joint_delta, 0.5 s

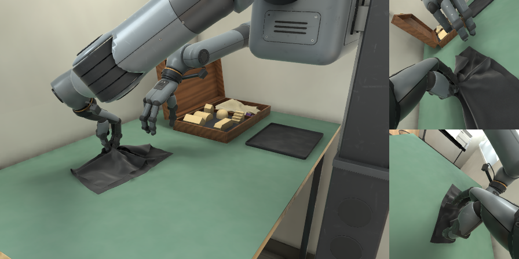R joints 45 52 -76 116 62 -41 -9, 434 -9 890, -1 -1 -100, 15 99 -2, 69, tips 17 4 124, 27 89 124, 6 90 124, -13 40 66. L joints 38 36 -51 78 86 -60 -63, 549 92 829, -1 -1 -100, 3 100 -1, 0, tips 17 -42 122, 24 -57 124, 6 -54 123, -14 -43 57. Torso joints 760. Base. Camera -128 745 1224, 48 -81 -34, -85 -52 4

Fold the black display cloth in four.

R512427483454489493490501t500500500i500500500m500500500r500501500 Lt503477489i499514494m500510494r500500500 B500500500
